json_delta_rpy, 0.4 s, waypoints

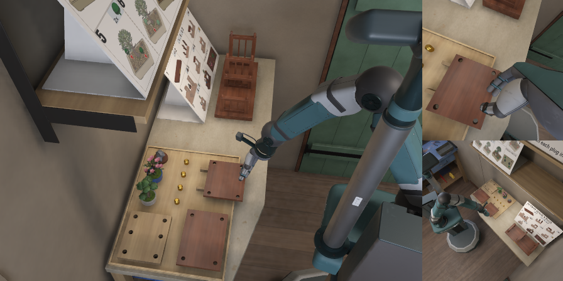R 145 472 934, -55 26 -79, 83 6 -55, 26, tips 15 26 125, 21 67 126, 4 68 126. Base. Camera -578 304 2010, 59 23 -77, 36 -93 0

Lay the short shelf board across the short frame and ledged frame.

{"arm": {"position": {"x": 2.9, "y": -8.9, "z": -2.6}, "rotation": {"roll": -1.7, "pitch": 6.3, "yaw": -25.8}, "grip": 0.27, "thumb": {"thumb_x": 0.2, "thumb_y": -0.6, "thumb_z": 0.0}, "index": {"index_x": 0.0, "index_y": -0.1, "index_z": 0.3}, "middle": {"middle_x": 0.0, "middle_y": -0.1, "middle_z": 0.0}}}
